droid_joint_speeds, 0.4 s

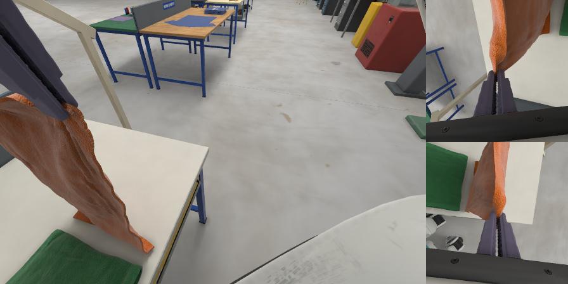R joints 132 6 -80 91 -68 96 39, 371 60 1252, 35 7 -93, 73 -64 23, 5. L joints 110 53 -69 91 -83 96 -87, 538 257 1250, 45 -24 -86, -65 57 -50, 4. Torso joints 392. Base. Head -24 46. Camera 144 -33 1363, 64 -29 -72, -41 -91 0

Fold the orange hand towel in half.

[-0.19, 0.19, -0.18, 0.13, -0.20, -0.07, -0.15, 1.00, -0.16, -0.24, -0.11, -0.08, -0.24, -0.25, 0.09, 1.00, 0.000, 0.000, 0.000, 0.000, 0.00, 0.00]
